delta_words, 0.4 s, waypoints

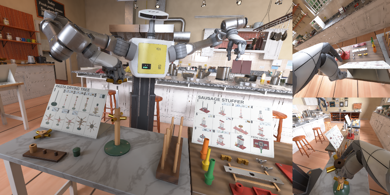R -130 96 633, 14 82 55, 97 0 -25, 21, tips 14 23 134, 16 72 135, 7 49 67, -11 46 60. L 529 -33 867, 0 100 0, -26 0 97, 24, tips 14 -23 134, 17 -78 135, 7 -47 80, -11 -43 71. Base. Camera 471, 2 27 96, 100 -6 0

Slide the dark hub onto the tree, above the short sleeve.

R right 1 down 55 near 2 ccw 1 tipright 1 close 15t498527492i504474491m500500500r500499501 L right 0 open 1t500500500i499499500m500500500r500500500 B500500500
